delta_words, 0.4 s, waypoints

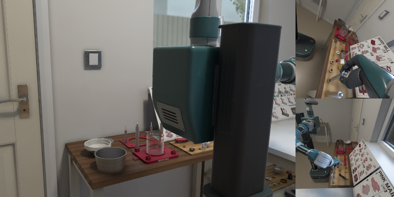R 469 296 1232, -1 100 0, -99 -1 -12, 7, tips 15 34 124, 25 55 126, 6 56 125, -10 42 57, -21 41 52. Base. Camera 445, 0 18 98, 100 -2 0

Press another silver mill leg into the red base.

R left 77 up 30 near 42 tipnear 1 close 7t503515495i497489496m500495498r500501499l500501500 B500499500
